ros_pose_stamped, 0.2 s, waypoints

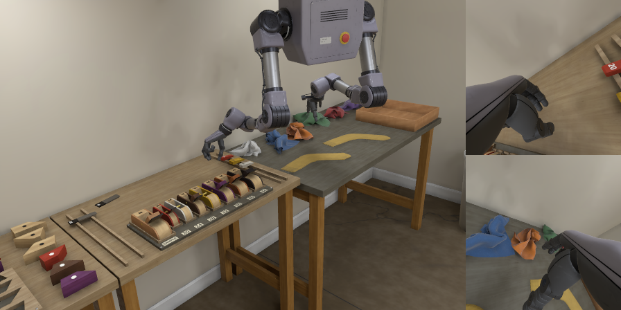R 330 -196 1021, 7 -13 -99, 94 -32 11, 96, tips 15 -12 123, 26 105 124, 5 106 125, -16 106 122, -40 102 103. L 256 403 942, -18 16 -97, -69 -73 1, 32, tips 15 -24 124, 23 -71 125, 5 -70 125, -11 -40 66, -27 -38 59. Base. Camera -1430 1008 1698, 85 -35 -39, -41 -91 -6
right_pose: {position: {x: 0.3303, y: -0.1956, z: 1.0215}, orientation: {x: 0.813, y: 0.577, z: -0.008, w: 0.074}}
right_gripper: {position: 0.0960}
right_thumb: {thumb_x: 0.0150, thumb_y: -0.0121, thumb_z: 0.1231}
right_index: {index_x: 0.0259, index_y: 0.1054, index_z: 0.1244}
right_middle: {middle_x: 0.0050, middle_y: 0.1063, middle_z: 0.1253}
right_ring: {ring_x: -0.0161, ring_y: 0.1062, ring_z: 0.1217}
right_little: {little_x: -0.0397, little_y: 0.1020, little_z: 0.1032}
left_pose: {position: {x: 0.2564, y: 0.4029, z: 0.9425}, orientation: {x: -0.922, y: 0.366, z: 0.116, w: 0.042}}
left_gripper: {position: 0.0321}
left_thumb: {thumb_x: 0.0149, thumb_y: -0.0235, thumb_z: 0.1242}
left_index: {index_x: 0.0226, index_y: -0.0709, index_z: 0.1255}
left_middle: {middle_x: 0.0050, middle_y: -0.0703, middle_z: 0.1253}
left_ring: {ring_x: -0.0113, ring_y: -0.0403, ring_z: 0.0656}
left_little: {little_x: -0.0271, little_y: -0.0378, little_z: 0.0590}
base: {forward: 0.0000, left: 0.0000, turn_left: 0.000}

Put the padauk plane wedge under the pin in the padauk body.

right_pose: {position: {x: 0.3303, y: -0.1958, z: 1.0217}, orientation: {x: 0.813, y: 0.577, z: -0.007, w: 0.073}}
right_thumb: {thumb_x: 0.0150, thumb_y: -0.0120, thumb_z: 0.1231}
left_pose: {position: {x: 0.2921, y: 0.3745, z: 0.9392}, orientation: {x: -0.898, y: 0.432, z: 0.078, w: 0.030}}
left_thumb: {thumb_x: 0.0148, thumb_y: -0.0236, thumb_z: 0.1243}
left_index: {index_x: 0.0226, index_y: -0.0705, index_z: 0.1254}
left_middle: {middle_x: 0.0050, middle_y: -0.0704, middle_z: 0.1252}
left_ring: {ring_x: -0.0114, ring_y: -0.0402, ring_z: 0.0657}
left_little: {little_x: -0.0274, little_y: -0.0380, little_z: 0.0588}
